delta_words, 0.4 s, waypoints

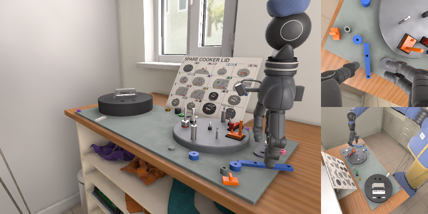R 256 226 437, 2 100 7, 31 -8 95, 64, tips 0 -52 177, 15 35 163, -15 35 163. Base. Camera 278, 0 27 96, 100 1 0

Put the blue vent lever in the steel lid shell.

R left 8 down 4 near 9 tipnear 1 ccw 3 close 28t500520482i500490497m500490497
